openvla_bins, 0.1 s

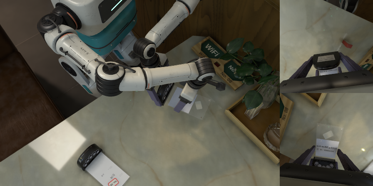R 170 22 1245, -14 38 92, -46 79 -40, 95. L 100 -6 1272, 33 57 76, 45 -80 40, 108. Base. Camera 1216, -6 -47 -88

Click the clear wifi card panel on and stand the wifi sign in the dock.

125 127 129 128 128 128 169 128 128 128 128 128 128 195 128 128 128
